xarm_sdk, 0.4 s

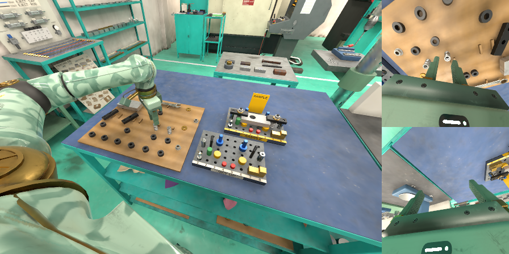R 533 -305 1060, 48 1 -87, 0 100 1, 110. L 435 404 934, 0 0 -100, 38 92 0, 31. Base. Camera 155 44 1323, 59 38 -71, 54 -84 0
right.set_servo_cartesian([532.5, -304.7, 1059.5, 179.6, 29.0, 179.8])
right.set_gripper_position(850)
left.set_servo_cartesian([435.3, 404.3, 934.4, -179.9, 0.3, 157.6])
left.set_gripper_position(238)
base.move(0.0, 0.0, 0.0)

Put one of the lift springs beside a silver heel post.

right.set_servo_cartesian([532.9, -305.0, 1059.3, 179.6, 29.0, 179.7])
left.set_servo_cartesian([435.0, 409.0, 924.7, -180.1, 0.2, 157.6])
base.move(-0.1, 0.0, 0.0)
